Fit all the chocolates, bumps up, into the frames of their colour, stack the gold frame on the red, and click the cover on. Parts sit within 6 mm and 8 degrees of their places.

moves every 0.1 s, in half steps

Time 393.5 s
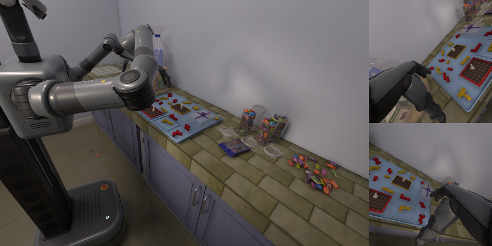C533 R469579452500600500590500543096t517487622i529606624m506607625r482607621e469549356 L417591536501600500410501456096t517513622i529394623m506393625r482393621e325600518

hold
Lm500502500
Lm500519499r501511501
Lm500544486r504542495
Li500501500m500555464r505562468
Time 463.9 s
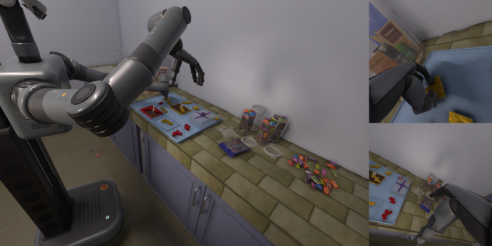C533 R504560414500600500590500543096t517489623i529604624m506605625r482605621e459547324 L475646556500600500511500401004t518469608i525442609m506456569r487460561e388600509

L500498500
L501482498t500493498i499507497m500500497r500499497
L505462496500502500500
L517448483500510500500
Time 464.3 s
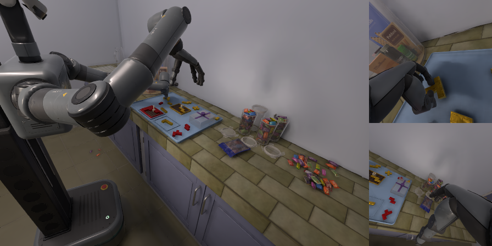C533 R504560414500600500590500543096t517489623i529604624m506605625r482605621e459547324 L475642556500600500510500401003t517469608i525442610m506456565r487458559e388599509

L533444465500518500500t502493497m500499498r500499498
L554454446500528500500
L573468430500538500500
L582480421500544500500e535482479
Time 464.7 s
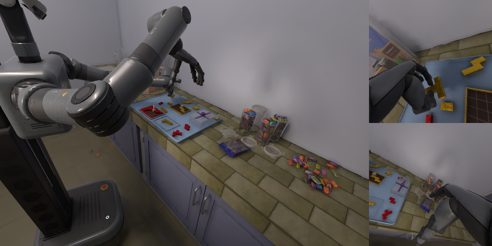C533 R504560414500600500590500543096t517489623i529604624m506605625r482605621e459547324 L486632545500600500489500401004t517469608i525442610m506455564r486458557e393596507

L584488418500544500500e538480475
L584496415500546500500
L583500417500546500500
L576508427498540499500
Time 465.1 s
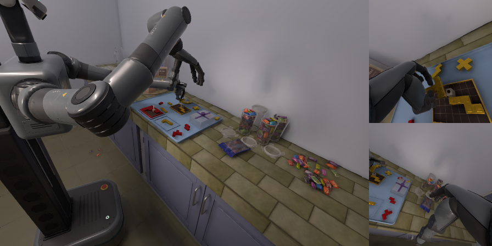C533 R504560414500600500590500543096t517489623i529604624m506605625r482605621e459547324 L505631526499600500456500410004t517469608i525442610m506455564r486458557e403592500

L563516437500534497500
L541524461500522497500
L519528481498512499500
L506518495
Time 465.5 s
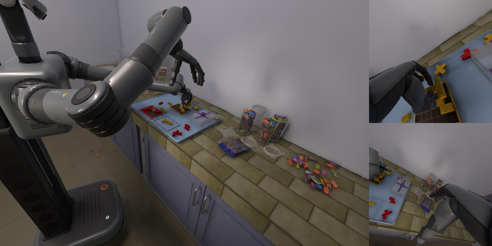C533 R504560414500600500590500543096t517489623i529604624m506605625r482605621e459547324 L514635517500600500441500420004t517469608i525442610m506455564r486458557e408591493

L500506500
hold
hold
hold
L499502502
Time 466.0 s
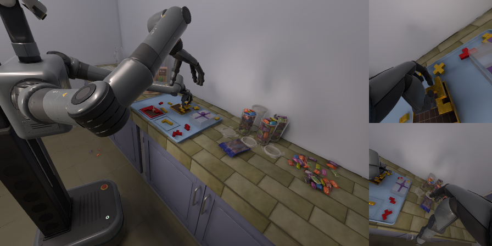C533 R504560414500600500590500543096t517489623i529604624m506605625r482605621e459547324 L514636517500600500440500420004t517469608i525442610m506455564r486458557e408592493

L499506502
L500510500
L500510500
L498510499
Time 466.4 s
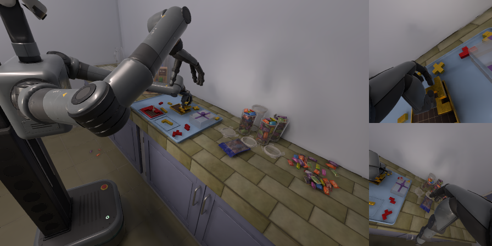C533 R504560414500600500590500543096t517489623i529604624m506605625r482605621e459547324 L514638517500600500440500420004t517469608i525442610m506455564r486458557e408592492

L498510499
L500510500
L500508500
L500508500
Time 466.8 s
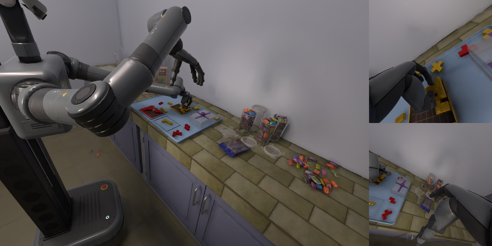C533 R504560414500600500590500543096t517489623i529604624m506605625r482605621e459547324 L514640517500600500440500420004t517469608i525442610m506455564r486458557e408593492

L498508499
L496506499
L491504499
L490504500
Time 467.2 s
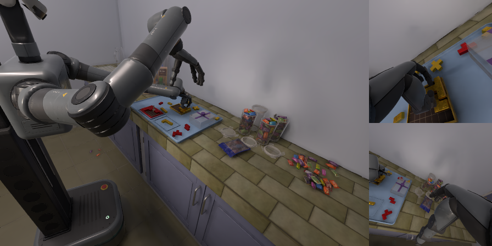C533 R504560414500600500590500543096t517489623i529604624m506605625r482605621e459547324 L514642517500600500440500420004t517469608i525442610m506455564r486458557e407594493

L494506501
L499506502
L503506500
L503504500
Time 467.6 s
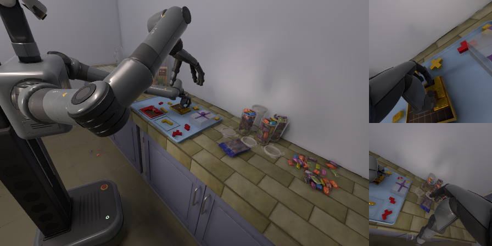C533 R504560414500600500590500543096t517489623i529604624m506605625r482605621e459547324 L513643517500600500441500420004t517469608i525442610m506455564r486458557e407595493

L501502498
hold
hold
Lt502494497
Lt501497499i500503499
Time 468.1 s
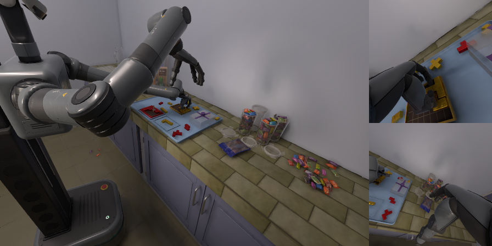C533 R504560414500600500590500543096t517489623i529604624m506605625r482605621e459547324 L513643516500600500441500420004t517469608i525442610m506455564r486458557e407595492

Lt500501500i500499500
hold
Lt500502500i500498500
Lt500504500i501493500m500501504r500501503
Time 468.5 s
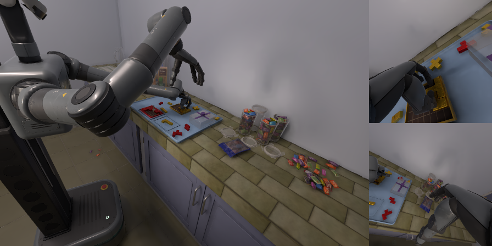C533 R504560414500600500590500543096t517489623i529604624m506605625r482605621e459547324 L513643516500600500440500420006t517470608i525441610m506455564r486458557e407595492

Lt500502500i500494500m500501507r500501505
Li500497499m500502507r500501505
Lm500500506r500501506
Lt500499500m500500504r500501505
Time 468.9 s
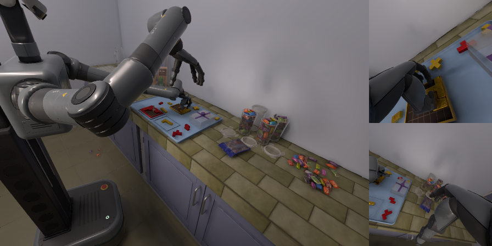C533 R504560414500600500590500543096t517489623i529604624m506605625r482605621e459547324 L513643516500600500441500420009t517472608i525436609m506457572r487459564e407595492

L500498500m500499503
L500482500r500500502
L500462500m500500501
L499448487
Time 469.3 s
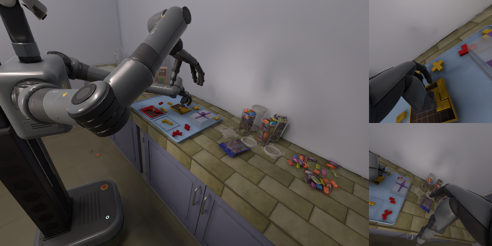C533 R504560414500600500590500543096t517489623i529604624m506605625r482605621e459547324 L513639516500600500440500420008t517471608i525436609m506456574r487460567e407594493

L502442470500502500500t500502499i500498500e502482511
L506456438
L507478406502504501500t500502500i500498500
L508496384502506501500
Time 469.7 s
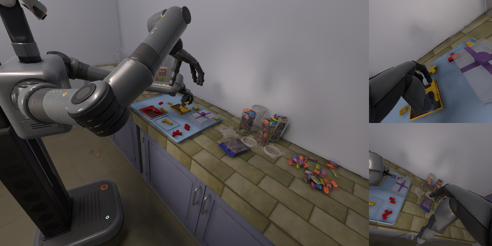C533 R504560414500600500590500543096t517489623i529604624m506605625r482605621e459547324 L514630503500600500439500421011t517473607i526434609m506456575r487460567e408592492

L507500379500506500500
L508500377500506500500
L508500377500506500500e523498452
L508500380
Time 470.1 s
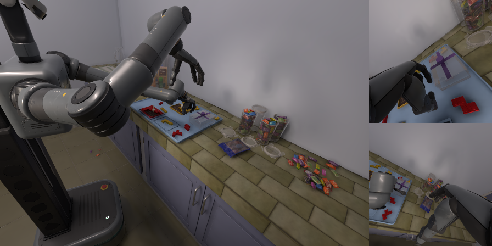C533 R504560414500600500590500543096t517489623i529604624m506605625r482605621e459547324 L516631477500600501435501424011t517473608i526434609m506456575r487460567e412594483

L506504386499504502500
L504522409500504500500
L503542438500504500500
L502552470
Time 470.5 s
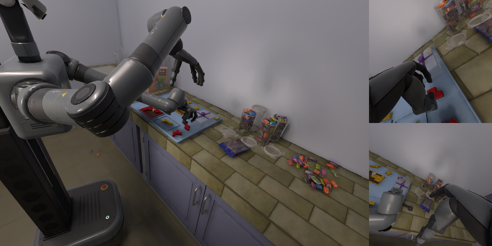C533 R504560414500600500590500543096t517489623i529604624m506605625r482605621e459546323 L517637455500600501433500426011t517473608i526434609m506456575r487460567e415595472

L500546490
L497530500
hold
hold
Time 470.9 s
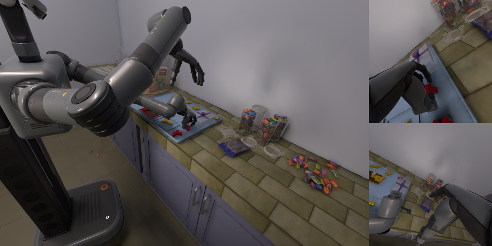C533 R504560414500600500590500543096t517489623i529604624m506605625r482605621e459546323 L517642455500600501433500426011t517473608i526434609m506456575r487460567e414597470

hold
L502504501
L502512501
L500514500
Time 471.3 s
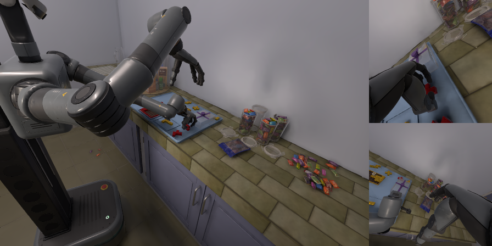C533 R504560414500600500590500543096t517489623i529604624m506605625r482605621e459546323 L517644455500600500433500426011t517473608i526434609m506456575r487460567e414597469

L498514499
L498510499
L500506500
hold
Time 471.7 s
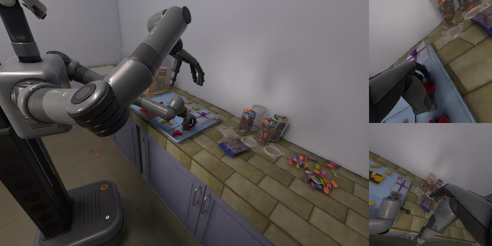C533 R504560414500600500590500543096t517489623i529604624m506605625r482605621e459546323 L517646455500600500433500426011t517473608i526434609m506456575r487460567e414598469

hold
L500500500t501497500i500503500
Lt500495500i499505500
hold
Li500505500
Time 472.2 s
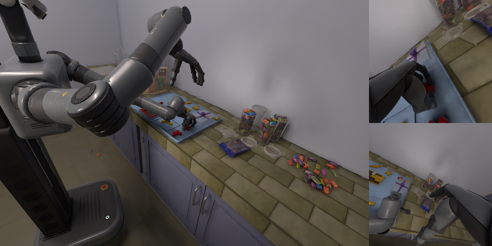C533 R504560414500600500590500543096t517489623i529604624m506605625r482605621e459546323 L517646455500600500433500426005t517469608i525438609m506456575r487460567e414598469

Li499505500
Lt500499500i499505500
Lt501500499i500502499
Lt501498498i500502498m500500498r500500498
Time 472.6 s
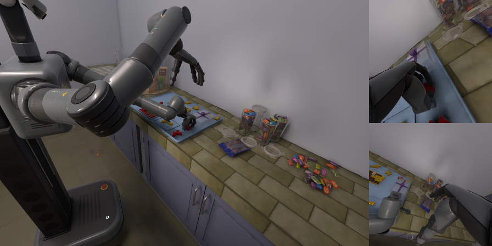C533 R504560414500600500590500543096t517489623i529604624m506605625r482605621e459546323 L517646455500600500433500426004t517469608i525442610m506456575r487460567e414598469

Lm500500497r500500497
Lt501495499i500505498m500500497r500500497
Lm500500497r500500497
Li500506498m500500497r500500497
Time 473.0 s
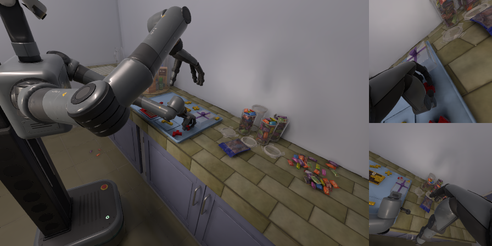C533 R504560414500600500590500543096t517489623i529604624m506605625r482605621e459546323 L517646455500600500433500426003t517469607i525441609m506456571r487459563e414598469

Lt501494498m500500497r500500497
Li500507496m500500497
Lt501493497m500500497r500499498
L499498502i499508496m500500497r500499498
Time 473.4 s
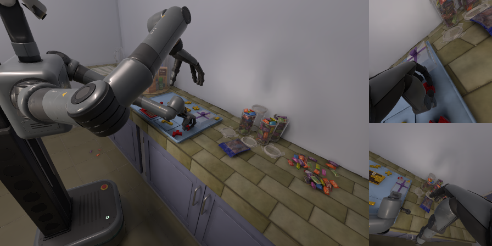C533 R504560414500600500590500543096t517489623i529604624m506605625r482605621e459546323 L517646455500600500433500426003t517469608i525442609m506456567r487459560e414598469

L500480500
L500458500t501492497m500499498r500499498
L492438504498504499500e501488533
L482432511498512499500
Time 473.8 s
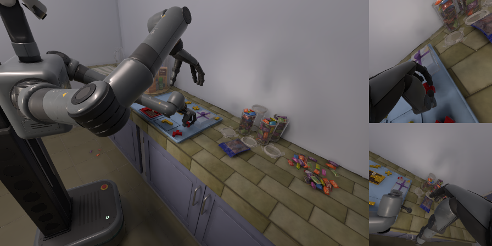C533 R504560414500600500590500543096t517489623i529604624m506605625r482605621e459547323 L517640455500600500433500426003t517469608i525442610m506455565r487458558e414596472

L460444525500524500500
L437464539499538502500
L415482552499550502500
L399494560499560502500e395532617
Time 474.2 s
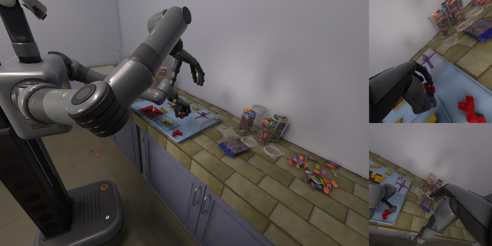C533 R504560414500600501590500543096t517489623i529604624m506605625r482605621e459547323 L504629463501600500415501447004t517469608i525442610m506455564r487458557e403602492

L390500563499564502500e380520613
L390502563499564502500
L392502563499564502500
L394500564499564502500
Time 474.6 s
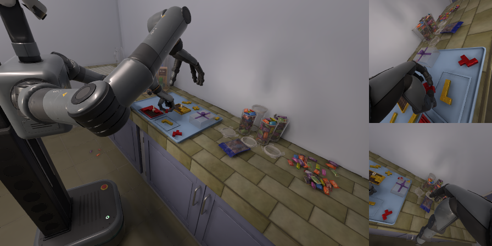C533 R504560414500600501590500543096t517489623i529604624m506605625r482605621e459547324 L483629476501600500401501486004t517469608i525442610m506455564r487458557e375604514

L394500564499564502500
L394500564499562502500
L397502563499560502500
L406506558499556502500
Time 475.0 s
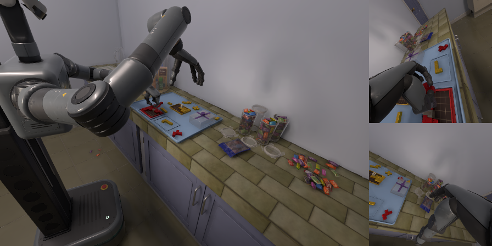C533 R504560414500600501590500543096t517489623i529604624m506605625r482605621e459547324 L457629491501600501408500539004t517469608i525442610m506455564r487458557e349594525

L428522544499544502500
L454540529499528502500
L478546516499514502500
L492542507
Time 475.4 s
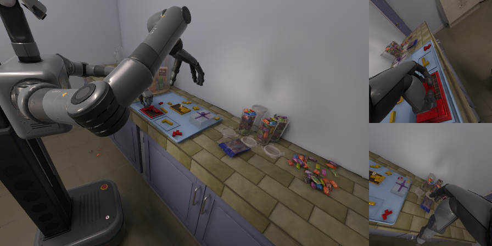C533 R504560414500600500590500543096t517489623i529604624m506605625r482605621e459547323 L446635498501600501419500559004t517469608i525442610m506455564r487458557e339591525

L499526502499500502500i499508495m500500499r500499499
hold
hold
hold
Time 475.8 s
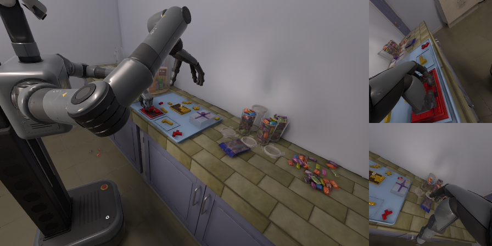C533 R504560414500600500590500543096t517489623i529604624m506605625r482605621e459547323 L445639498500600500420500560004t517469608i525442609m506455563r486457556e339592525

L500502500
L500506500
L498508499
L498510499
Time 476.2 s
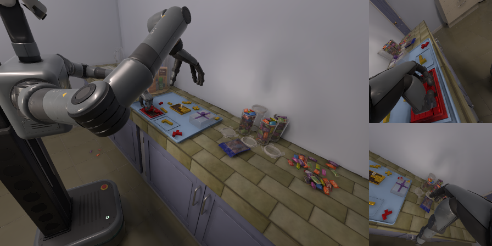C533 R504560414500600500590500543096t517489623i529604624m506605625r482605621e459547323 L445640498500600500420500560004t517469608i525442609m506455563r486457556e339592525

L502508501
L504506505
L505504506
L503506502
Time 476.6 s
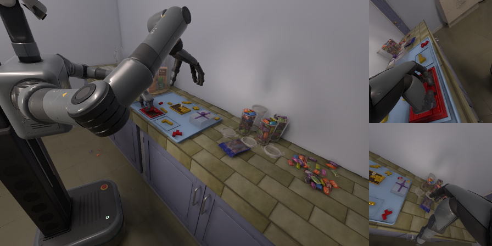C533 R504560414500600500590500543096t517489623i529604624m506605625r482605621e459547324 L446642499500600500420500560004t517469608i525442609m506455563r486457556e339593525

L499506502
L495506504
L495506504
hold
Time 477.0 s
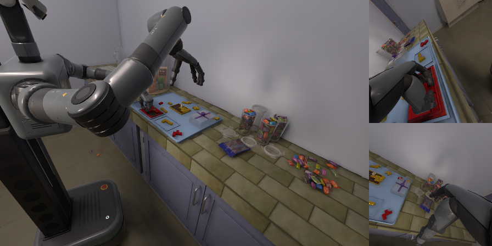C533 R504560414500600500590500543096t517489623i529604624m506605625r482605621e459547324 L445643499500600500420500560004t517469608i525442609m506455563r486457556e339593524

L499500502
hold
L500500500
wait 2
Lt501496499i500504498
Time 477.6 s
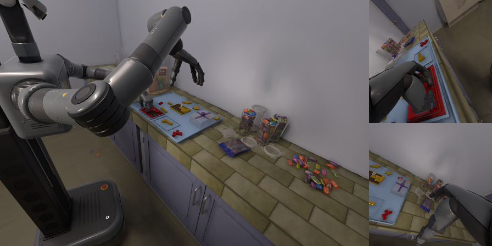C533 R504560414500600500590500543096t517489623i529604624m506605625r482605621e459547324 L445644499500600500420500560004t517469608i525442609m506455563r486457556e338593524

Lt500501500i500501500
Li500499500
Lt500502500i500498500
Lt500503500i500496500m500500501
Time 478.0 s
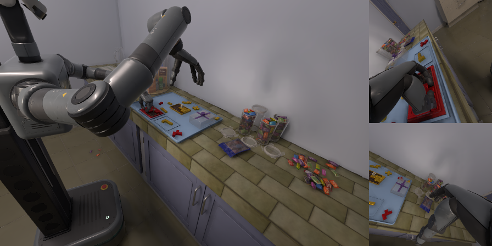C533 R504560414500600500590500543096t517489623i529604624m506605625r482605621e459547324 L445643499500600500420500560006t517470608i525441609m506455563r486457556e338593524

Li500494500m500501505r500502504
Lt500501500m500502507r500501505
Lm500501507r500501505
Lm500500506r500501505
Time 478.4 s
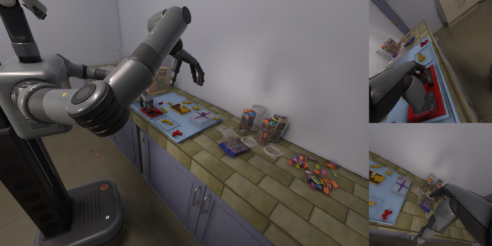C533 R504560414500600500590500543096t517489623i529604624m506605625r482605621e459547324 L445643499500600500420500560009t517472608i526436609m506457571r487458562e339593524

Lr500501505
L500490500m500499503r500501504
L501474498
L509464487500504500500m500500501
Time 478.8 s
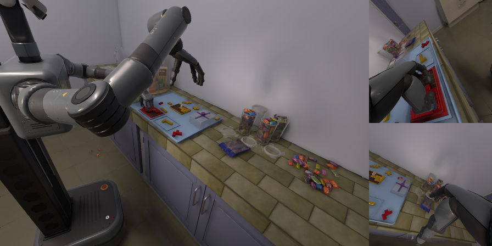C533 R504560414500600500590500543096t517489623i529604624m506605625r482605621e459547324 L446640499500600500420500560010t517472608i526436609m506456575r487460566e339592525

L524464470500512500500
L544470450500522500500t501505500i501495500
L561482430500530500500t501511501i501489500
L573492417500534500500t500510501
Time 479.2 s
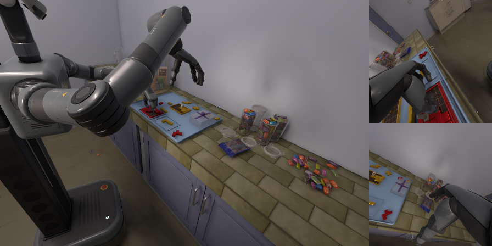C533 R504560414500600500590500543096t517489623i529604624m506605625r482605621e459547324 L456634487500600500432500573021t517479609i526428609m506456575r487460566e352595524

L575496414500534500500t500506500
L575498414500534500500t500502499
L575500414500534500500
L575500414498536499500t500500499
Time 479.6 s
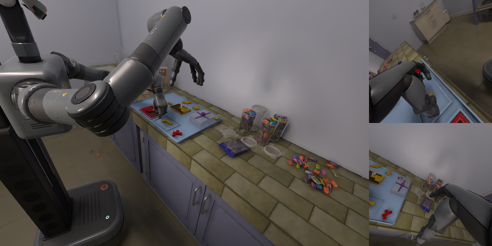C533 R504560414500600500590500543096t517489623i529604624m506605625r482605621e459547324 L473634467499600500454500589026t517483608i527425609m506456575r487460566e377598517

L575500414500536497500
L575500414500534497500
L575502414500534500500
L569510422501532498500
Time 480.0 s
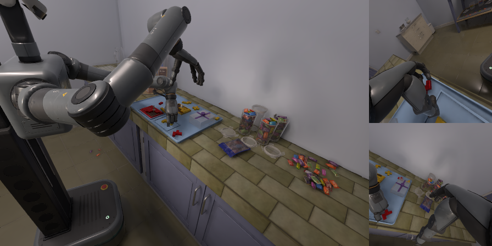C533 R504560414500600500590500543096t517489623i529604624m506605625r482605621e459547324 L489635448499600500480500598025t517483608i527425609m506456575r487460566e401595501

L557522435500526497500
L540530455500518497500
L518534479501510498500
L505526494
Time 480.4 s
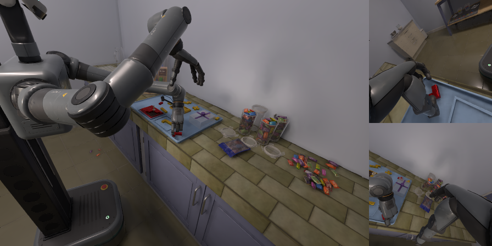C533 R504560414500600500590500543096t517489623i529604624m506605625r482605621e459547323 L496641440500600500492500600025t517483608i527425609m506456575r487460566e412592486

L500512500
hold
hold
hold
L500506503
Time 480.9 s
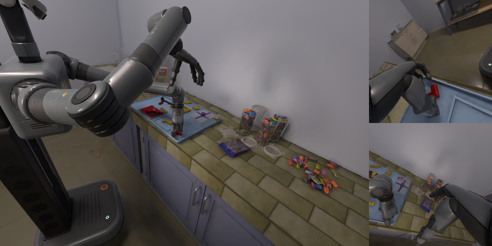C533 R504560414500600500590500543096t517489623i529604624m506605625r482605621e459547324 L496642440500600500492500600025t517483608i527425609m506456575r487460566e412592485

L500512503
L499514502
L500514500
L500512500
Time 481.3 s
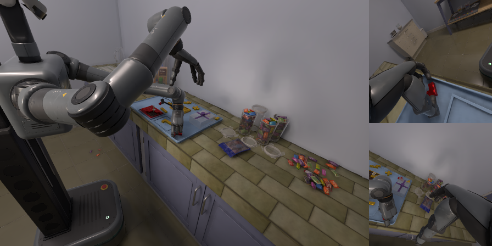C533 R504560414500600500590500543096t517489623i529604624m506605625r482605621e459547324 L496645440500600500492500600025t517483608i527425609m506456575r487460566e412593484

L500506500
hold
Lt500497500i500503500
Lt500495500i499505500
L500502500
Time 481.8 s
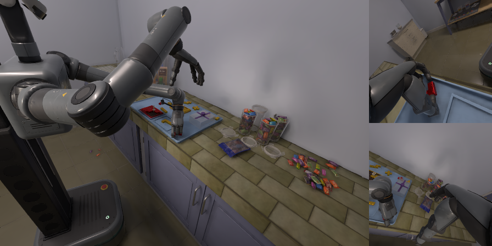C533 R504560414500600500590500543096t517489623i529604624m506605625r482605621e459547324 L496646440500600500492500600023t517481608i526426609m506456575r487460566e412593484

Lt500497500i500505500
Lt500498500i500505500
Lt500499500i500502500
Lt500500499i500502499m500500499
Lt501499499i500503498m500500497r500500498
Lt501497499i500505498r500500497
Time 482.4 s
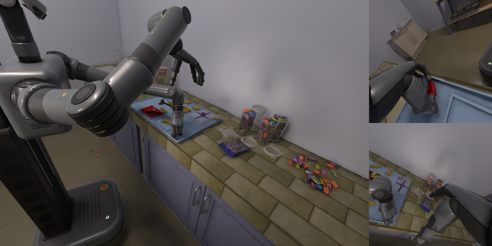C533 R504560414500600500590500543096t517489623i529604624m506605625r482605621e459547324 L496646440500600500492500600017t517478607i526432609m506456574r487460566e412593484

Lm500500497
Li500504499m500500497r500500497
Lt500497499
Lm500500498r500499498
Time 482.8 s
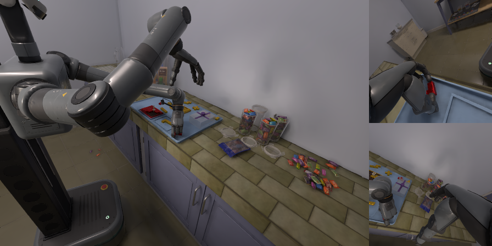C533 R504560414500600500590500543096t517489623i529604624m506605625r482605621e459547324 L496646440500600500492500600016t517477607i526432609m506456570r487460562e412593484

hold
hold
L500498500
L500482500
L499464502500496500500
